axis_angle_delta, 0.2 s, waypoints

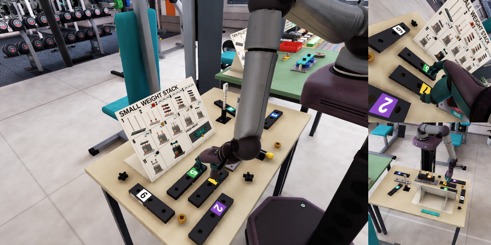R 268 424 71, 5 -12 -99, 99 14 4, 62, tips 15 8 125, 24 85 126, 6 85 126, -10 40 66, -21 39 59. Base. Camera -84 801 640, 65 -51 -56, -64 -76 -5

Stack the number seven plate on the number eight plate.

position: -0.1 0.0 -3.3; gripper: 3.8; thumb: 0.1 2.2 -0.3; index: -0.1 -1.2 -0.1; middle: 0.0 -1.2 -0.2; ring: 0.0 0.0 -0.2; little: 0.0 0.1 -0.2
base: 0.0 0.0 0.0
